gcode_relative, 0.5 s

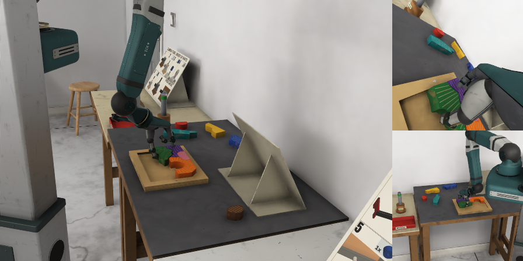R 374 -253 43, 8 -20 -98, 83 -52 17, 45, tips 15 5 124, 15 88 125, 6 44 73. Base. Camera -734 -574 557, 92 18 -36, 20 -98 4

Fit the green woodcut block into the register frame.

G91 G1 X4.9 Y-5.1 Z-0.1 A-0.1 B0.1 C-0.1 S44.8
